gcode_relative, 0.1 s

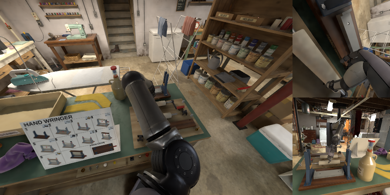R 360 -575 78, -49 -1 -87, 59 -74 -32, 39, tips 13 4 104, 12 75 105, 5 36 62, -8 34 55. Base. Head -56 46. Camera 96 -69 683, 39 -58 -72, -83 -56 0

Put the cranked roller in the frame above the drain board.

G91 G1 X0.0 Y0.0 Z0.0 A0.0 B0.0 C0.0 S43.0
M100 (thumb) -0.1 -2.9 0.0
M100 (index) 1.5 3.4 0.0
M100 (middle) -0.5 1.5 9.0
